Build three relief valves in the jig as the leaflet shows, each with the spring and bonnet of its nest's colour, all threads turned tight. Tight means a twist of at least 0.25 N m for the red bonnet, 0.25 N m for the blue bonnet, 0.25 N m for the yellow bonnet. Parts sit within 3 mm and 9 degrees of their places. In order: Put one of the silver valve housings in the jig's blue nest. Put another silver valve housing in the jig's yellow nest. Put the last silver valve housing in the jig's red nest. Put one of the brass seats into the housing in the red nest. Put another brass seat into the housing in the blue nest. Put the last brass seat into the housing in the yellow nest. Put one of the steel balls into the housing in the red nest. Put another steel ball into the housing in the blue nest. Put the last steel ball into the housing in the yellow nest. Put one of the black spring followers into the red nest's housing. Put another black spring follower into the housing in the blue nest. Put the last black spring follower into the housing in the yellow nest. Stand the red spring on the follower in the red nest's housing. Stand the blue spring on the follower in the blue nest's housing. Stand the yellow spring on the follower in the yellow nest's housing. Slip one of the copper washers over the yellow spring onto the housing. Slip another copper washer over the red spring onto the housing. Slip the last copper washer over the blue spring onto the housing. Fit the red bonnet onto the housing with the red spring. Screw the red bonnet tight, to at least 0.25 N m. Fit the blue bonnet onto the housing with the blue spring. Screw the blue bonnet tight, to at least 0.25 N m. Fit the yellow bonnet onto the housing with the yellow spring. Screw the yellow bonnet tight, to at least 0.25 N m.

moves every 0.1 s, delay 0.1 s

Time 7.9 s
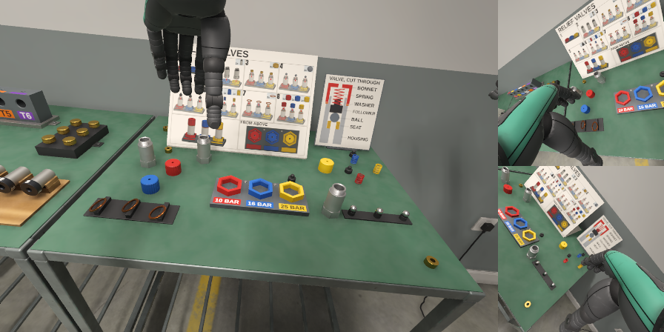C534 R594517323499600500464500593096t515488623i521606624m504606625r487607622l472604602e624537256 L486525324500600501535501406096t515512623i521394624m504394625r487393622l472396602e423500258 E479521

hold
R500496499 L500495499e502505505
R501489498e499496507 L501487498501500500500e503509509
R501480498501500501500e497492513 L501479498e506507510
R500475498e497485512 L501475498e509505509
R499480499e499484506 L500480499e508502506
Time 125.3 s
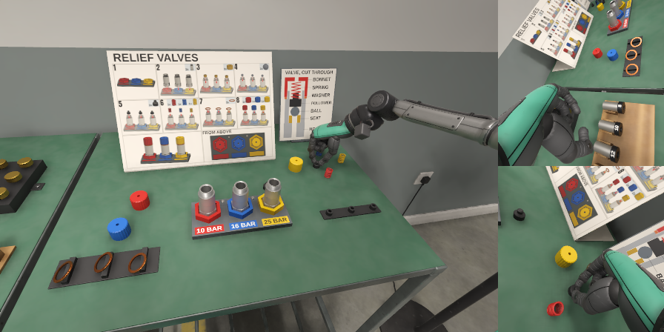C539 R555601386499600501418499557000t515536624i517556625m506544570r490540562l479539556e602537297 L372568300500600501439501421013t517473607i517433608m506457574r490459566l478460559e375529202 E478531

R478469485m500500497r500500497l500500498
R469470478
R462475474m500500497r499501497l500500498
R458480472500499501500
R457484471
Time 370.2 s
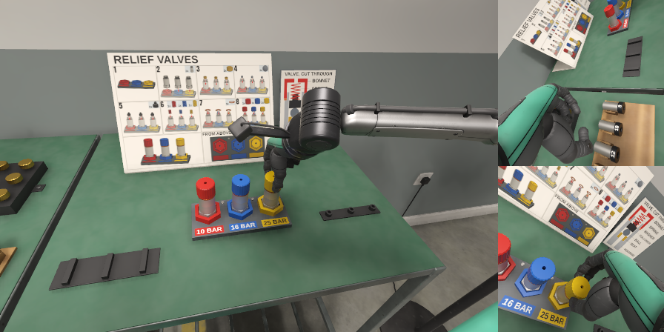C539 R516584344497600499501501600029t515525624i524570625m505569625r490542556l478542551e602527297 L372569300500600501439501421013t517473607i517433608m506457574r490459566l478460559e375529202 E478531

R501500500500553498500e453486530
R500499499499549498500
R499499499500531498500
hold
hold
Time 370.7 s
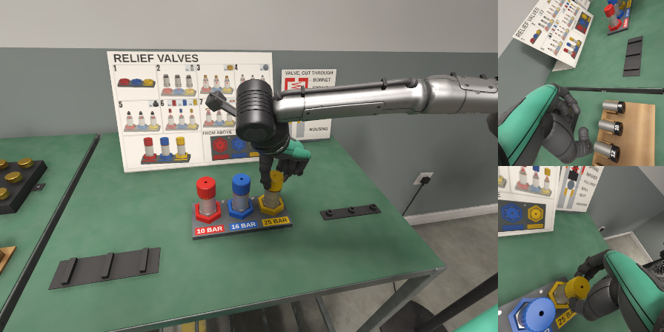C539 R517584344498600500570501571029t515525624i524570625m505569625r490542556l478542551e582521309 L372569300500600501439501421013t517473607i517433608m506457574r490459566l478460559e375529202 E478531

R501499499499500500500
hold
hold
Rt501516496i498491498m501492498
R500498499t500505499i499497499m500497499
Rt500499500i500501500m499500500
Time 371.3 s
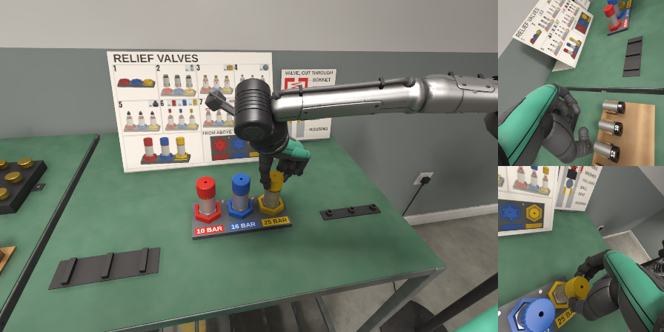C539 R517584344498600500570501571030t516525624i524570625m506569625r490542556l478542551e581521309 L372569300500600501439501421013t517473607i517433608m506457574r490459566l478460559e375529202 E478531

R500499500500496500500t500499500i500501500m499501500
R500499500500478500500t500499500i500502500m500502500e516499491
R500499499500459500500t500498500i500502500m500502500
R501499499500450501500t500496500i500504500m500504500
R501500499500448501500i500502500m500503499
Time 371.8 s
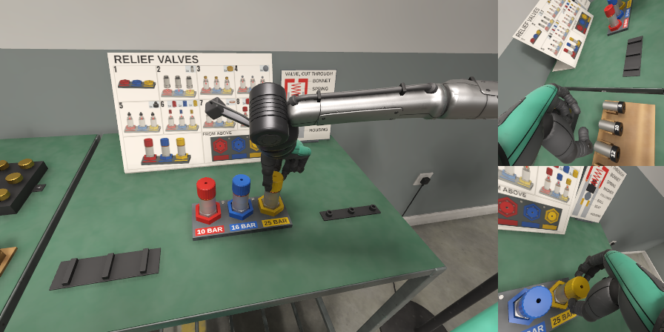C539 R517584344499600499544501590035t516522624i524573626m505572626r490542556l478542551e589521306 L372569300500600501439501421013t517473607i517433608m506457574r490459566l478460559e375530202 E478531

R500500500501448500500t500498500i500501500
R499500500501449500500m501501500r500500503l500499503
R499500500500451501500r500499504
R499500501500453501500r500497504l501498506
R500500501500455501500r500499505l500499503e508503492
